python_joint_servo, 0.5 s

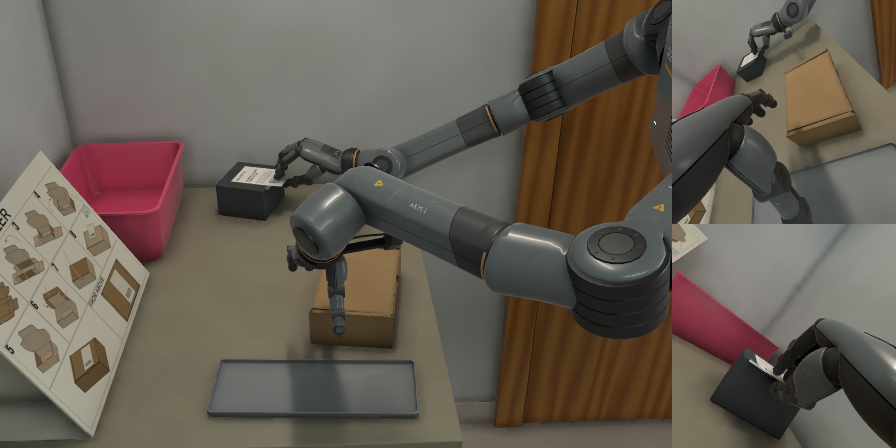R joints 40 37 -51 42 -88 -27 156, 797 -297 863, 77 -8 -64, 63 -6 77, 7, tips 17 33 124, 24 57 125, 6 56 125, -14 60 121. L joints 47 64 -50 97 97 -56 -36, 600 204 917, -1 0 -100, -39 92 0, 96, tips 17 37 107, 32 -130 106, 6 -131 107, -20 -130 104. Torso joints 673. Base. Camera 393 1103 1577, 18 -85 -50, -98 -19 -3
right.servo_j([0.690, 0.645, -0.884, 0.725, -1.540, -0.478, 2.724])
right.gripper.move(0.007)
right.move_thumb(0.017, 0.033, 0.124)
right.move_index(0.024, 0.057, 0.125)
right.move_middle(0.006, 0.056, 0.125)
right.move_ring(-0.014, 0.060, 0.121)
left.servo_j([0.818, 1.122, -0.868, 1.685, 1.697, -0.979, -0.621])
left.gripper.move(0.096)
left.move_thumb(0.017, 0.037, 0.107)
left.move_index(0.032, -0.130, 0.106)
left.move_middle(0.006, -0.131, 0.107)
left.move_ring(-0.020, -0.130, 0.104)
torso.move(0.673)
base.move(0.000, 0.000, 0.000)

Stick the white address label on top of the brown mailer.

right.servo_j([0.692, 0.644, -0.885, 0.721, -1.542, -0.478, 2.727])
right.gripper.move(0.000)
right.move_thumb(0.018, 0.047, 0.119)
right.move_index(0.023, 0.047, 0.122)
right.move_middle(0.006, 0.050, 0.123)
right.move_ring(-0.012, 0.047, 0.121)
left.servo_j([0.819, 1.120, -0.869, 1.683, 1.696, -0.980, -0.621])
left.move_index(0.032, -0.129, 0.107)
